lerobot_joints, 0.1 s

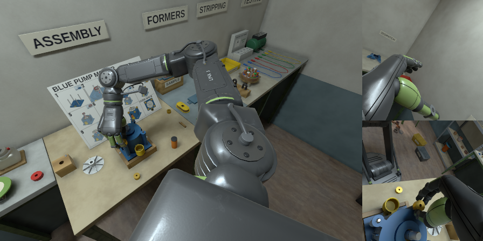R joints 97 65 -110 92 130 -77 -96, 402 -305 962, 0 0 -100, -37 93 0, 16, tips 15 31 124, 25 63 126, 6 62 125, -10 41 57, -22 41 52. L joints 12 108 27 137 43 -73 150, 434 335 1411, 95 -26 -16, -30 -91 -29, 96, tips 15 12 123, 21 -106 124, 4 -106 125, -13 -107 122, -28 -104 102. Torso joints 459. Base. Head -65 45. Camera 56 -74 1430, 30 -64 -71, -91 -43 0
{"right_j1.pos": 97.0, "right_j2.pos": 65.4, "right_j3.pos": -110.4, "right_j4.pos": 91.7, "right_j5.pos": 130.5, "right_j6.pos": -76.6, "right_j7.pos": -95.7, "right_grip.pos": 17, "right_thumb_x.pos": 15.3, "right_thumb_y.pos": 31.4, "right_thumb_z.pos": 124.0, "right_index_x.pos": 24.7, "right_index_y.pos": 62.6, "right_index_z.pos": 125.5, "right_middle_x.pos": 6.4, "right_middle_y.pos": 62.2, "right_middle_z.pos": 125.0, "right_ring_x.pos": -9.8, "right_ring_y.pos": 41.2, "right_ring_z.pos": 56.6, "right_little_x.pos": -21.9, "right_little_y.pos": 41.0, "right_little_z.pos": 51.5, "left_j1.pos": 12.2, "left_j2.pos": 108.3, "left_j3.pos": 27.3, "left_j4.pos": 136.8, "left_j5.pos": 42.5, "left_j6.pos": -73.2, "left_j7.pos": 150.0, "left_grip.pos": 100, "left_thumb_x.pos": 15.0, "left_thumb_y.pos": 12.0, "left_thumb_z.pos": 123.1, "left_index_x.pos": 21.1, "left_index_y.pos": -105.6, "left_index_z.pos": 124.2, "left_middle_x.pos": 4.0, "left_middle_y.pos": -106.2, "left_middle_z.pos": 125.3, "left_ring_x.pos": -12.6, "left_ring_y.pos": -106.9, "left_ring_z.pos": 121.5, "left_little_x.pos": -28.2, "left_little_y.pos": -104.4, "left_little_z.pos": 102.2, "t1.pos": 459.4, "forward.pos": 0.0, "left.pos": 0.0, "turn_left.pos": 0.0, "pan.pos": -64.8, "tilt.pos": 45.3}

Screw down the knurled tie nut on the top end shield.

{"right_j1.pos": 99.3, "right_j2.pos": 73.1, "right_j3.pos": -112.1, "right_j4.pos": 99.8, "right_j5.pos": 127.1, "right_j6.pos": -62.8, "right_j7.pos": -75.4, "right_grip.pos": 1, "right_thumb_x.pos": 17.3, "right_thumb_y.pos": 53.4, "right_thumb_z.pos": 116.0, "right_index_x.pos": 21.5, "right_index_y.pos": 50.8, "right_index_z.pos": 121.4, "right_middle_x.pos": 5.4, "right_middle_y.pos": 51.2, "right_middle_z.pos": 121.0, "right_ring_x.pos": -9.8, "right_ring_y.pos": 43.2, "right_ring_z.pos": 55.6, "right_little_x.pos": -21.8, "right_little_y.pos": 41.8, "right_little_z.pos": 50.7, "left_j1.pos": 12.2, "left_j2.pos": 108.9, "left_j3.pos": 27.6, "left_j4.pos": 136.2, "left_j5.pos": 43.2, "left_j6.pos": -72.9, "left_j7.pos": 149.8, "left_grip.pos": 100, "left_thumb_x.pos": 15.0, "left_thumb_y.pos": 11.9, "left_thumb_z.pos": 123.1, "left_index_x.pos": 21.1, "left_index_y.pos": -105.6, "left_index_z.pos": 124.2, "left_middle_x.pos": 4.0, "left_middle_y.pos": -106.2, "left_middle_z.pos": 125.3, "left_ring_x.pos": -12.6, "left_ring_y.pos": -106.9, "left_ring_z.pos": 121.5, "left_little_x.pos": -28.2, "left_little_y.pos": -104.4, "left_little_z.pos": 102.2, "t1.pos": 456.2, "forward.pos": -0.1, "left.pos": -0.1, "turn_left.pos": 0.0, "pan.pos": -64.8, "tilt.pos": 45.4}
